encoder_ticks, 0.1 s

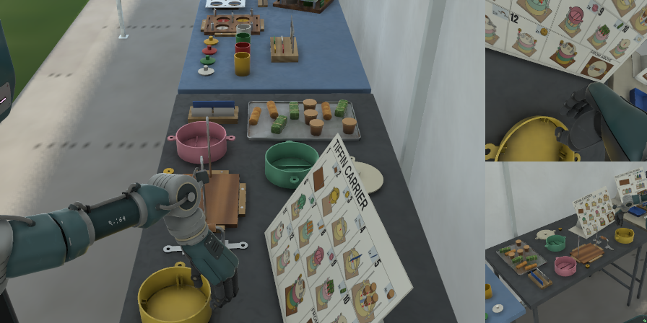R joints 77 38 -96 96 57 -70 71, 555 -97 91, -28 1 -96, 96 -10 -28, 23, tips 15 29 124, 21 65 125, 4 68 125, -12 69 122, -28 71 109. Torso joints 773. Base. Camera 777 -763 867, -18 80 -58, 98 21 -1
2919,2482,952,3141,2692,1252,2858,23,15,29,124,21,65,125,4,68,125,-12,69,122,-28,71,109,773,0,0,2048

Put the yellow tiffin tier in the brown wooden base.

2920,2483,952,3142,2692,1252,2859,27,15,26,124,21,68,125,4,68,125,-12,69,122,-28,71,109,773,0,0,2048
